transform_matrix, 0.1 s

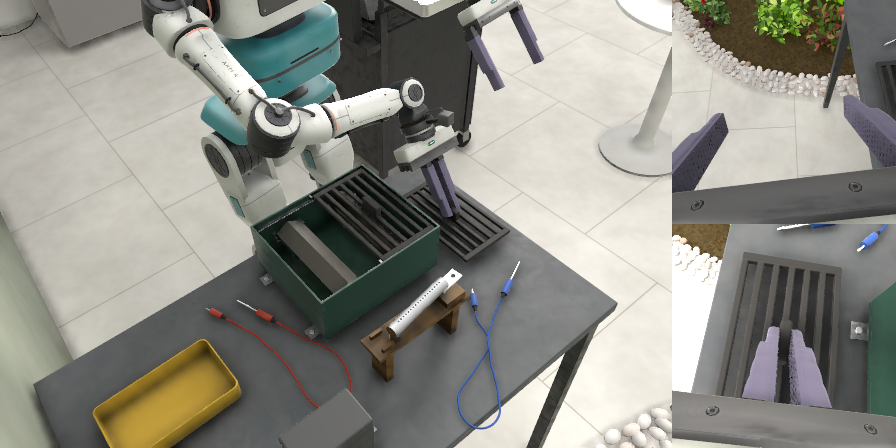R 534 32 806, 57 -7 -82, -12 -99 0, 12. L 483 303 991, 67 -2 -75, -3 -100 0, 128. Base. Camera 1049 -707 1718, -53 43 -73, 69 72 -7
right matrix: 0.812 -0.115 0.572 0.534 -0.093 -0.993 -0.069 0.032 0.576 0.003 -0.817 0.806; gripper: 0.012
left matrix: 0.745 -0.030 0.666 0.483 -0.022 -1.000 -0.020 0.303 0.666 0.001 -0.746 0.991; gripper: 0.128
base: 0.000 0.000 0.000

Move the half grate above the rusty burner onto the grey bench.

right matrix: 0.809 -0.115 0.576 0.534 -0.093 -0.993 -0.068 0.033 0.580 0.002 -0.815 0.797; gripper: 0.000
left matrix: 0.745 -0.030 0.667 0.482 -0.022 -1.000 -0.021 0.303 0.667 0.001 -0.745 0.991
